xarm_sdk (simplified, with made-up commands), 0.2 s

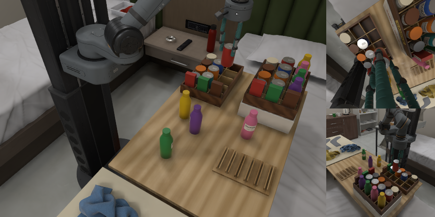R 458 348 1011, 0 -1 -100, 97 24 0, 51. Base. Camera 719 -603 1562, -38 62 -69, 85 53 0
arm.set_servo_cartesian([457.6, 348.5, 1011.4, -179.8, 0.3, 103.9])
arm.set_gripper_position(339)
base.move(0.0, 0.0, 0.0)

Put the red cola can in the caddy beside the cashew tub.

arm.set_servo_cartesian([434.7, 398.9, 1010.4, -179.8, -0.2, 118.4])
arm.set_gripper_position(277)
base.move(0.0, -0.1, 0.0)
